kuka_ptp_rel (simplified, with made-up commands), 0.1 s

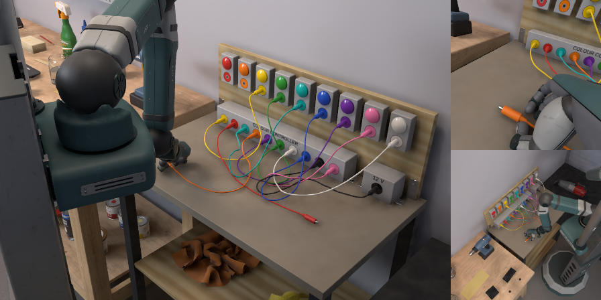R joints -52 70 125 -60 42, 300 364 861, -16 44 -88, 94 34 0, 8, tips 18 30 106, 18 64 108, 7 43 74. Torso joints 824. Base. Camera -62 -852 1656, 35 79 -51, 91 -41 -1

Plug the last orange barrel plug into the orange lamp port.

PTP_REL {A1 -0.01, A2 0.09, A3 -0.11, A4 0.04, A5 0.01}
GRIP(8.1)
